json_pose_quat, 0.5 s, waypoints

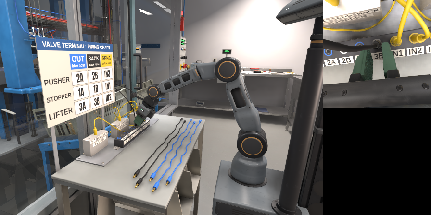R 594 -18 72, 51 1 -86, 2 -100 0, 19. Base. Camera 139 861 408, 34 -90 -26, -93 -36 1
{"arm": {"position": [0.594, -0.018, 0.072], "rotation": [0.003, -0.965, -0.012, -0.264], "gripper": 0.019}, "base": [0.000, 0.000, 0.000]}

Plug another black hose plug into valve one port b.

{"arm": {"position": [0.520, 0.011, 0.210], "rotation": [-0.009, -0.987, 0.121, -0.103]}}
